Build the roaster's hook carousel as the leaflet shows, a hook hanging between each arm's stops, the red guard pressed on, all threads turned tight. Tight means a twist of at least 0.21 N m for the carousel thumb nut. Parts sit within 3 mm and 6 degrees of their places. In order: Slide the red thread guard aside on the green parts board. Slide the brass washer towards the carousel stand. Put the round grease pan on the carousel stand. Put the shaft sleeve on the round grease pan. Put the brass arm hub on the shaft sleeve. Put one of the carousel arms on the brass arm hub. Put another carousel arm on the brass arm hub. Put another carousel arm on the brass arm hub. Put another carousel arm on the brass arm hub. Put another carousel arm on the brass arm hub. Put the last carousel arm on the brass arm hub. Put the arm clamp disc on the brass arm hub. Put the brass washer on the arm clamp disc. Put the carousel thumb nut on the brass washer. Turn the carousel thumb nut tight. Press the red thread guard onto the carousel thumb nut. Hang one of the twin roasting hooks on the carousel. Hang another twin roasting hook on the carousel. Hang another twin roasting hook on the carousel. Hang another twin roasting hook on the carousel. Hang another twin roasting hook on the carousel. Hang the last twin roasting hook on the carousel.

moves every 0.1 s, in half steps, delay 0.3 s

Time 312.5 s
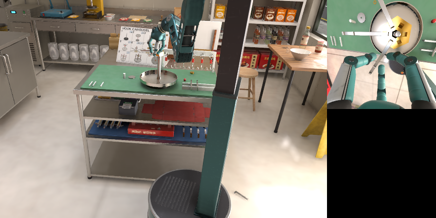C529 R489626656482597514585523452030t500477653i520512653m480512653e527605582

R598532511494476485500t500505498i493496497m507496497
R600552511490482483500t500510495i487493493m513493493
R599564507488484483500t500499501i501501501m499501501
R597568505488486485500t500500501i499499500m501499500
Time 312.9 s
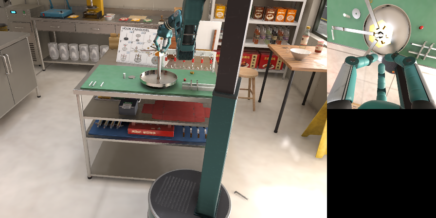C529 R502624657486598511592517465021t500481651i516509651m484509651e530603587

R597568503488488487500t500494504i508505505m491505505
R599568501489488489500
R601568501491488491500
R600568497495490494500
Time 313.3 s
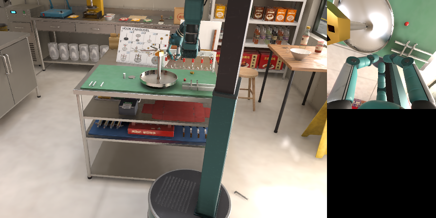C529 R525639659496600501597504475012t500484651i512507650m488507650e536601591

R598566495500490496500
R594568493502488498500
R582568495506486499500
R564566495508488501500
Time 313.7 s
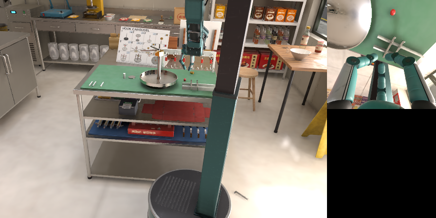C529 R547654658501600495599498483022t500481653i516510652m483510653e544599594

R534556496506490501500
R512540497
R502520498502498500500
hold
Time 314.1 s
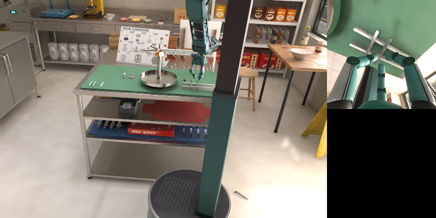C529 R563668657500600499600500492022t500481653i517510652m483510653e552596597

hold
hold
R498512500
R496524502498502500500m501499500
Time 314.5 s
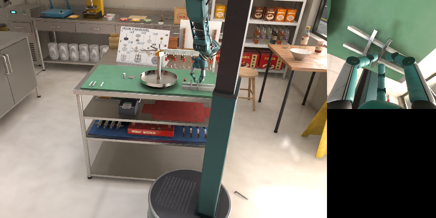C529 R563672657500600500600500494022t500481653i517510652m483510653e554594599

R496526502
R498522500t500502500i498499500m502499500
R500516500t500504498i496497498m504498498
R500510498t500502500i498499500m501499500
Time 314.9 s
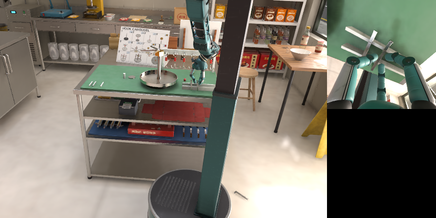C529 R563675657500600499600500493022t500481653i517510652m483510653e554593600

R500506498
Ri502501502
Ri503502502
Rt500502500i501501502m502499500
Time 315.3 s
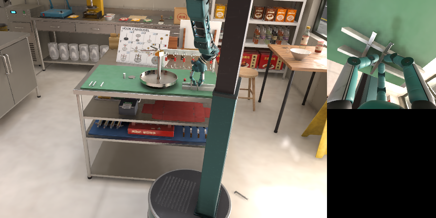C529 R563678657500600500600500493015t500483652i513507651m486508652e555592602

Rt500504498i498499499m504497498
Rt500509496i492495496m510494495
Rt500514493i485491491m517490490
R500498500t500512495i488493493m512493493
R500482500t500512494i491495495m508495496
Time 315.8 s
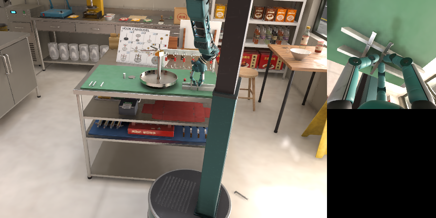C529 R563678657500600500600500493012t500485652i511507651m487507652e555592602

R500468500i492495495m508495495
R500462498
R500462500t500513493i491495494m509495494
R500476500t500515493i489493493m511494493
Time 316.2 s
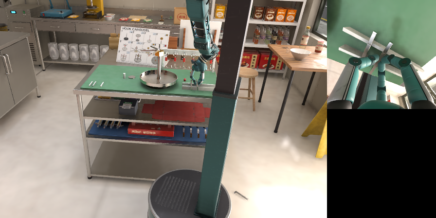C529 R563676657500600500600500493004t500485652i507504649m493504649e555592601

Rt500517491i487492491m513493491
Ri486492491m514492491
R500500500
R498500500502496500500
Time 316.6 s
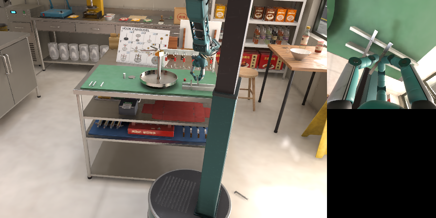C529 R563670657500600500600500493004t500485652i507504649m493504649e553595598

R492500501502476496500
R482500504503452490500
R473498507504426485500
R467498508504410483500
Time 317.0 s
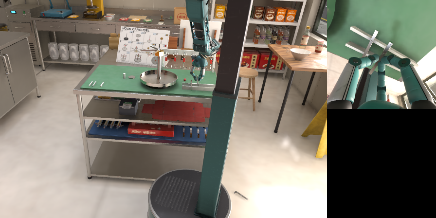C529 R563670657500600500600500494003t500485652i506504649m494504649e553595598

R463500508502402486500
R461500508501400488500
R461496508501400490500
R459496509499398492500
